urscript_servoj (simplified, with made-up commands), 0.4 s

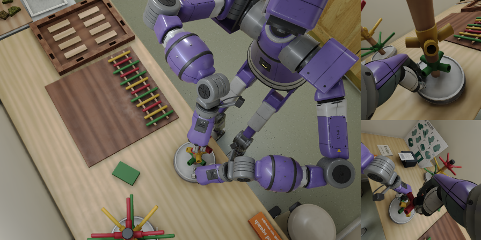R joints 134 18 -95 100 89 -73 59, 461 64 264, -19 -6 -98, 88 43 -19, 24, tips 15 27 124, 23 66 125, 6 66 125, -10 40 63. L joints 72 53 -64 109 66 -53 24, 475 114 42, -17 -20 -97, -85 52 4, 7, tips 15 -36 124, 24 -58 125, 6 -58 125, -10 -41 66. Torso joints 460. Base. Camera 817 237 1266, -32 -25 -92, -72 69 6
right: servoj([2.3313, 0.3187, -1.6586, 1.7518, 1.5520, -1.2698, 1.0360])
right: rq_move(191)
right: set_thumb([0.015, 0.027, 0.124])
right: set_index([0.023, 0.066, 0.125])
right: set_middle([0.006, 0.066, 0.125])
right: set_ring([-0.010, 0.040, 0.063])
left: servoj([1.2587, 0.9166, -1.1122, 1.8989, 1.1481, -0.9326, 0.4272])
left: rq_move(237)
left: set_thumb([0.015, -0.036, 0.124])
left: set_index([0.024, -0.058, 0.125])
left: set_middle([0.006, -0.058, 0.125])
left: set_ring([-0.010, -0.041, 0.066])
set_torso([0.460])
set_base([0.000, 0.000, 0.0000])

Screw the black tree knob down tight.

right: servoj([2.4523, 0.1246, -1.7697, 1.6525, 1.6164, -1.5725, 2.0132])
right: rq_move(231)
right: set_thumb([0.018, 0.058, 0.112])
right: set_index([0.022, 0.050, 0.120])
right: set_middle([0.006, 0.049, 0.118])
right: set_ring([-0.010, 0.040, 0.059])
left: servoj([1.2523, 0.9108, -1.1207, 1.8841, 1.1528, -0.9352, 0.4199])
left: rq_move(220)
left: set_thumb([0.015, -0.035, 0.124])
left: set_middle([0.007, -0.071, 0.131])
set_torso([0.458])
set_base([0.000, 0.000, -0.0001])
